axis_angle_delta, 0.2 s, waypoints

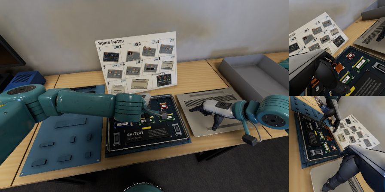R 430 -229 86, 7 6 -100, 69 72 10, 67, tips 15 -9 124, 15 102 125, 6 43 75. L 451 -4 92, 0 -21 -98, -100 0 0, 59, tips 15 4 124, 15 -97 125, 6 -43 74. Base. Camera 179 3 529, 63 3 -77, 4 -100 0

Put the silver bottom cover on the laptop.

right position: 4.4 -8.8 0.0; rotation: -0.20 0.08 -0.98 12.2; gripper: 6.8; thumb: 0.0 0.0 0.0; index: 0.0 0.0 0.0; middle: 0.0 0.0 0.0
left position: 0.5 -1.0 0.0; rotation: -0.93 0.34 0.13 0.3; gripper: 6.6; thumb: 0.0 0.5 0.0; index: 0.0 -0.5 -0.1; middle: 0.0 0.0 0.0
base: 0.0 0.0 0.0
